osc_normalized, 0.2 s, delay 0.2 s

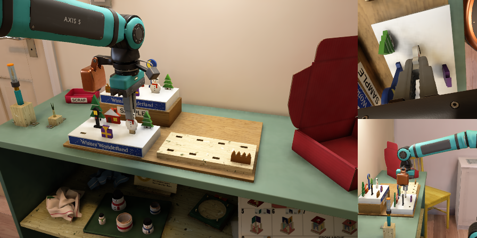R 459 -264 103, 0 0 -100, -91 41 0, 7. Camera -290 -325 454, 89 -9 -45, -10 -99 -1

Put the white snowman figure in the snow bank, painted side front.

[-0.001, 0.000, -0.039, 0.000, 0.000, 0.000, 0.99]
